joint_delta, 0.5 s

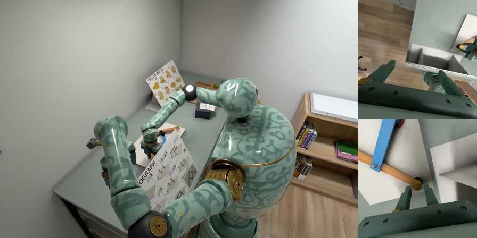R joints 109 -4 -119 75 -93 77 145, 499 48 69, 0 0 -100, -100 7 0, 32. L joints 152 64 -117 108 163 -129 89, 417 343 345, 0 0 -100, 0 -100 0, 110. Torso joints 276. Base. Camera 63 645 937, 33 -71 -63, -90 -43 1

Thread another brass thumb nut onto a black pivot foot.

R630638501585557565251500 L501500500500501499501500 B500500500
